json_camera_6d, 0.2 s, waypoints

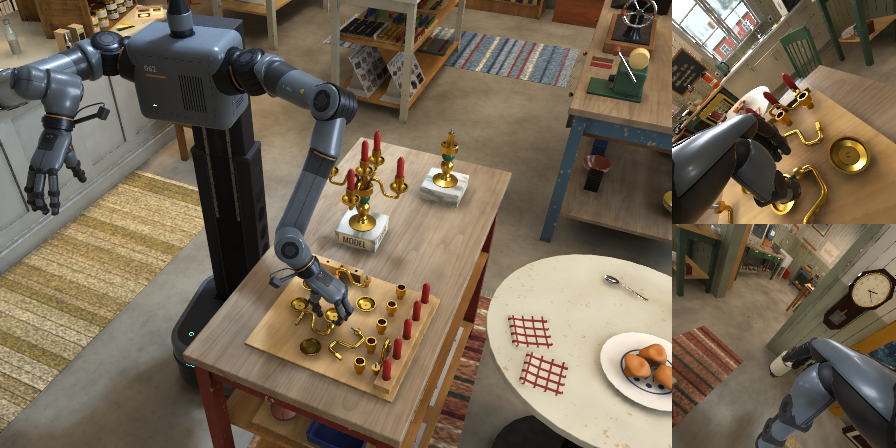R -589 -68 1317, 0 77 63, -26 61 -75, 96, tips 17 -13 122, 29 106 123, 6 107 125, -18 107 121. L -14 232 1524, 5 75 66, -91 -24 34, 37, tips 17 -17 124, 26 -71 125, 6 -71 125, -13 -40 67. Base. Camera 1205, 0 -78 -63
{"right": {"position": [-0.589, -0.068, 1.317], "rotation": [0.965, 0.167, -0.204, -0.264, 0.610, -0.747], "gripper": 0.096, "thumb": [0.017, -0.013, 0.122], "index": [0.029, 0.106, 0.123], "middle": [0.006, 0.107, 0.125], "ring": [-0.018, 0.107, 0.121]}, "left": {"position": [-0.014, 0.232, 1.524], "rotation": [-0.417, 0.612, -0.672, -0.908, -0.239, 0.344], "gripper": 0.037, "thumb": [0.017, -0.017, 0.124], "index": [0.026, -0.071, 0.125], "middle": [0.006, -0.071, 0.125], "ring": [-0.013, -0.040, 0.067]}, "base": [0.000, 0.000, 0.000]}

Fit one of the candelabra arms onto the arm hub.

{"right": {"position": [-0.589, -0.068, 1.317], "rotation": [0.965, 0.167, -0.204, -0.264, 0.610, -0.747], "gripper": 0.096, "thumb": [0.017, -0.013, 0.122], "index": [0.029, 0.106, 0.124], "middle": [0.006, 0.107, 0.125], "ring": [-0.018, 0.107, 0.121]}, "left": {"position": [-0.014, 0.232, 1.524], "rotation": [-0.416, 0.612, -0.672, -0.908, -0.239, 0.345], "gripper": 0.032, "thumb": [0.017, -0.020, 0.124], "index": [0.026, -0.069, 0.124], "middle": [0.006, -0.069, 0.124], "ring": [-0.013, -0.040, 0.066]}, "base": [0.000, 0.000, 0.000]}
